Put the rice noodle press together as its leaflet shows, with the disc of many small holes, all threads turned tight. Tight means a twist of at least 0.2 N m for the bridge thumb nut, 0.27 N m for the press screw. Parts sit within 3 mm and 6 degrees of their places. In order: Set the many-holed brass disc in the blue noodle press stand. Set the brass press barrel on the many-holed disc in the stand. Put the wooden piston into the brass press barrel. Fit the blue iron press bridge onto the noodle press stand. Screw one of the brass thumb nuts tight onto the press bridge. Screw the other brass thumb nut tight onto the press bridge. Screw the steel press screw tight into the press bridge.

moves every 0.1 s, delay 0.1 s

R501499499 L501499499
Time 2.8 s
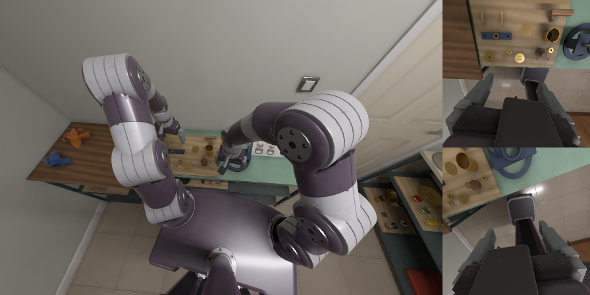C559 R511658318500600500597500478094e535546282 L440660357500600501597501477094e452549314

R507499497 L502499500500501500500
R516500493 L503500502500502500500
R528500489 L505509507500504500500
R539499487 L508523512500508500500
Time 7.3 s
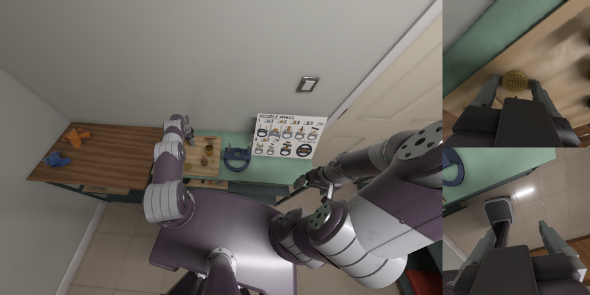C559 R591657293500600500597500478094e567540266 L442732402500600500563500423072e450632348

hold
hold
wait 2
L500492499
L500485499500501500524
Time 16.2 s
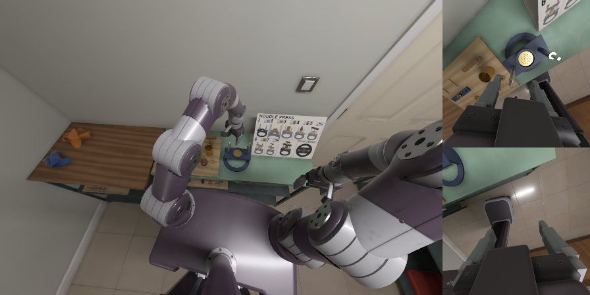C559 R590658293500600500597500478094e567540266 L516675371501600502564501423062e492569327

L446496512499495501500
L447506511499495501500
L452519510500496501500
L458532509500496501500
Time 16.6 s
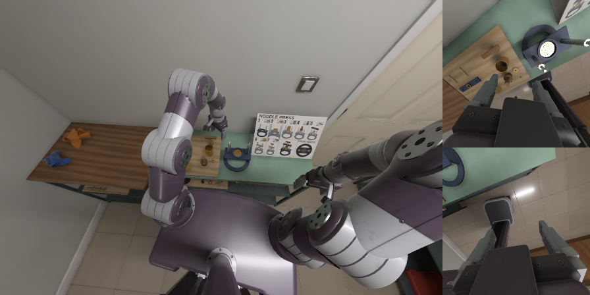C559 R591658293500600500597500478094e567540266 L494673376501600500570499428075e480566330

Re500501500 L469543506500495501500e487527524
L479549503500495501500
L488551501501495501500
L493549499501496501500
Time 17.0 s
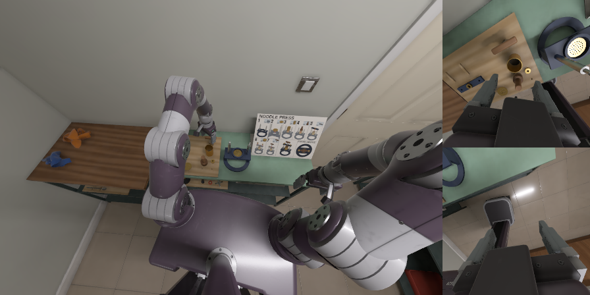C559 R591658293500600500597500478094e567540266 L480690379500600499574499433075e474577339

L497540498501497500500
L499527498501498500500
L500514498
hold
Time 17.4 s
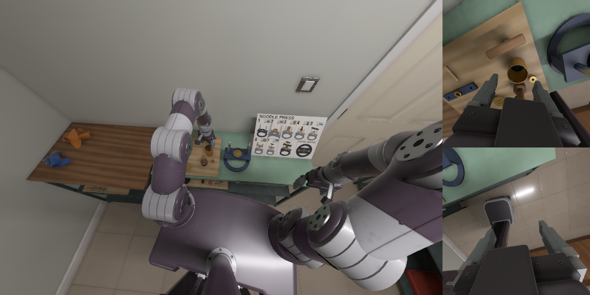C559 R590658293500600500597500478094e567540265 L479708379500600500578500437075e473591344

hold
hold
hold
hold
L501508500
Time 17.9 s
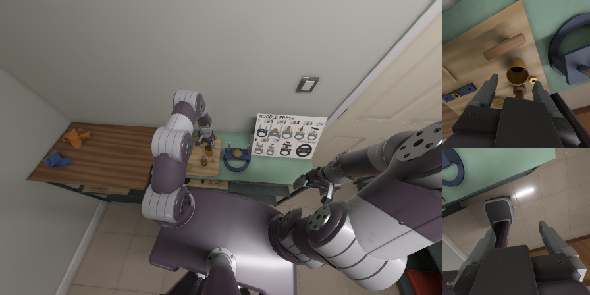C559 R590658293500600500597500478094e567540266 L479709379500600500578500437075e474592345

L503516500500499500500
L502521499
L501522499
L500518499
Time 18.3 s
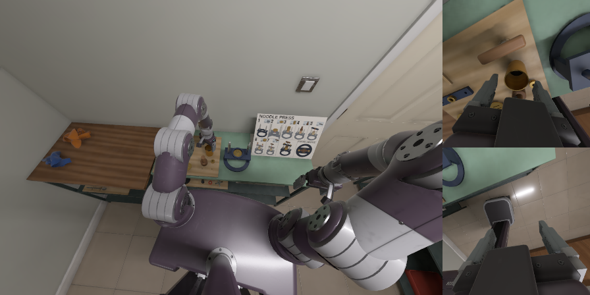C559 R591658293500600500597500478094e567540266 L480715379500600500578500437075e474597346

L499512499
L499505499
hold
L500499499
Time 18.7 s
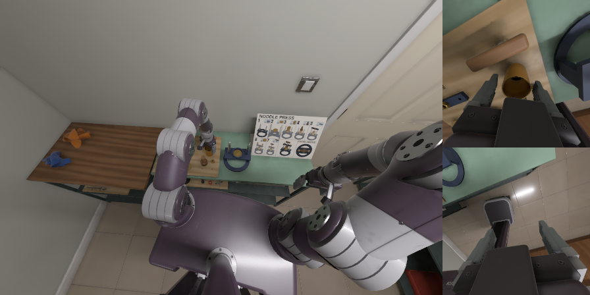C559 R591658293500600500597500478094e567540266 L480721379500600500578500438075e475603347

L500499499500500500471
hold
hold
hold
